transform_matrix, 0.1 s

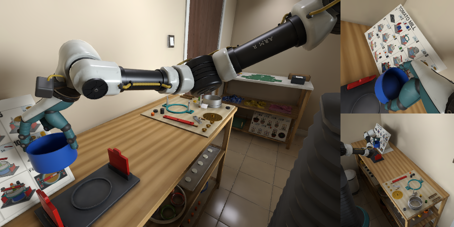R 455 -662 184, -1 0 -100, 66 -75 -1, 91, tips 15 -4 124, 24 102 125, 6 101 125, -10 43 56, -22 41 51. Base. Camera 535 -230 425, -72 -56 -41, -62 78 2
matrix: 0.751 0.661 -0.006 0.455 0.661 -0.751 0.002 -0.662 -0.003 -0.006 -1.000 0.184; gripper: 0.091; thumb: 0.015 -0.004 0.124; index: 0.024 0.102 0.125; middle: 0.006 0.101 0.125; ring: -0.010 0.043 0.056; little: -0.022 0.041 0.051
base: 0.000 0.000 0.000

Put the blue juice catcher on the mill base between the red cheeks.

matrix: 0.739 0.674 -0.007 0.448 0.674 -0.739 0.003 -0.656 -0.003 -0.007 -1.000 0.175; gripper: 0.076; thumb: 0.015 0.013 0.126; index: 0.023 0.093 0.127; middle: 0.006 0.092 0.125; ring: -0.010 0.042 0.056; little: -0.021 0.041 0.051
